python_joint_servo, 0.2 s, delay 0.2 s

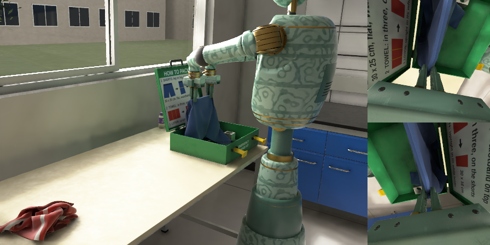R joints 71 28 -84 76 105 -100 -10, 507 -169 283, -1 0 -100, 100 -2 -1, 10. L joints 74 0 -89 54 106 -97 -6, 512 -4 285, 0 0 -100, -100 2 0, 10. Torso joints 569. Base. Camera -520 1613 684, 54 -80 -27, -82 -57 3
right.servo_j([1.237, 0.488, -1.463, 1.327, 1.830, -1.743, -0.175])
right.gripper.move(0.010)
left.servo_j([1.300, -0.005, -1.558, 0.936, 1.845, -1.696, -0.113])
left.gripper.move(0.010)
torso.move(0.569)
base.move(0.000, 0.000, 0.000)

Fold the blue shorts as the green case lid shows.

right.servo_j([1.177, 0.505, -1.475, 1.365, 1.757, -1.683, -0.171])
right.gripper.move(0.005)
left.servo_j([1.245, 0.011, -1.580, 0.977, 1.780, -1.639, -0.098])
left.gripper.move(0.005)
